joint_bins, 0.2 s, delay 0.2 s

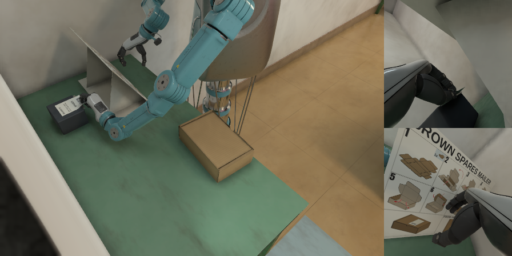R joints 58 11 -86 114 16 -105 92, 383 19 162, 5 0 -100, 100 -4 5, 65, tips 15 7 125, 21 87 125, 4 87 126. L joints 44 22 -76 29 32 63 25, 582 158 84, 67 -60 -43, -27 34 -90, 0, tips 15 -40 124, 22 -51 126, 4 -52 125. Torso joints 409. Base. Camera 254 1029 849, -8 -67 -74, -99 10 2

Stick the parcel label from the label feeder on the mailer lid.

128 128 128 128 128 128 128 172 128 128 128 128 128 128 128 128 128 129 130 131 132 129 130 129 0 128 128 128 128 128 128 128 128 128 128 128 128 128
